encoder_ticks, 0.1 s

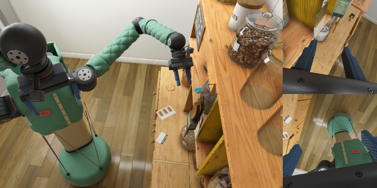R joints 154 15 -106 83 -29 102 -115, 536 95 1668, 0 0 -100, 0 -100 0, 110. L joints 68 117 -42 119 123 -52 -5, 508 634 1441, 80 -27 -54, -27 -96 8, 47. Torso joints 721. Camera 952 146 2125, -55 31 -78, 49 87 0
3803,2213,838,2989,1713,3204,743,110,2821,3384,1572,3406,3446,1458,1991,47,721

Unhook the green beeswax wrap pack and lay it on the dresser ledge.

3803,2212,838,2989,1713,3204,743,110,2890,3388,1459,3438,3457,1580,1925,47,721
